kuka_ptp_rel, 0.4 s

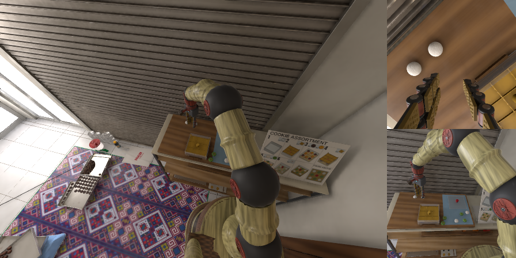R joints -27 38 24 70 -1 49 72, 641 295 120, -1 -1 -100, -70 -72 2, 39. Torso joints 301. Base. Camera 37 184 945, 56 9 -83, 15 -99 -1

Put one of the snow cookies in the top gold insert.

PTP_REL {A1 0.25, A2 9.66, A3 -4.22, A4 -10.57, A5 0.52, A6 5.01, A7 13.33}
